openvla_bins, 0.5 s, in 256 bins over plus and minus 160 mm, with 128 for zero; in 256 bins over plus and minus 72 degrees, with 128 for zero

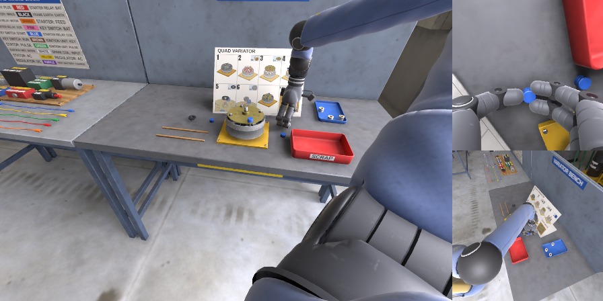R 264 -117 895, -5 82 57, -55 46 -70, 8, tips 0 -17 158, 15 13 160, -15 14 160. Base. Head -43 39. Camera 483, 0 -78 -63

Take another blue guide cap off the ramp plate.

128 130 129 128 128 128 0 128 126 130 128 130 129 128 130 129 128 128 128 128 128
